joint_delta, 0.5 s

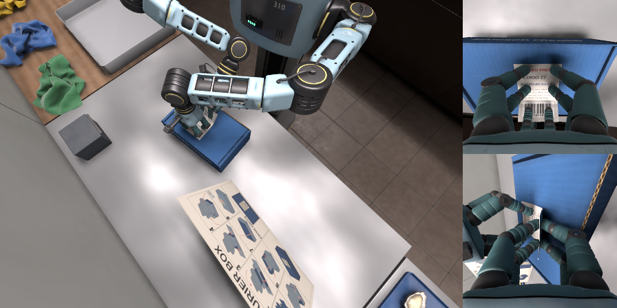R joints 108 16 -111 130 -129 92 119, 430 -28 929, 75 -7 -66, -66 0 -75, 0, tips 19 -5 131, 19 7 130, -19 6 131, -19 -6 130. L joints 99 4 -97 70 -79 87 -30, 498 -36 920, 0 0 -100, -10 -100 0, 29, tips 19 23 131, 19 -23 131, -19 -23 130, -19 22 130. Torso joints 628. Base. Camera 680 253 1577, -24 -19 -95, -55 83 -2

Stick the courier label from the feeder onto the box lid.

R492540557480612461424516t500490500i500511499m500509500r500491500 L495500493504494493504502t500500500i500499501m500499502r500502502 B500500500
